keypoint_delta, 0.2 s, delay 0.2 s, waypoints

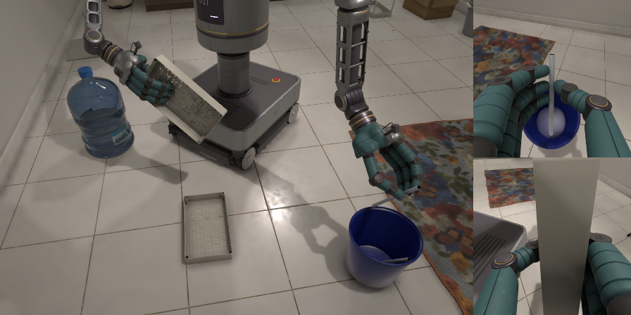R -306 752 1227, 82 47 -33, -32 -10 -94, 0, tips 0 -19 232, 37 6 229, 0 6 229, -37 7 229. L 506 834 740, 40 50 -77, -89 0 -46, 6, tips 0 17 232, 37 -17 233, 0 -17 233, -37 -18 234. Camera 1291, -2 68 74, 100 2 0

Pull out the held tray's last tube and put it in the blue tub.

R500500501500499499499499499t500524489i500488494m500489495r500490495 L501535501505501503493501497t500484493i500509497m500510496r500510496
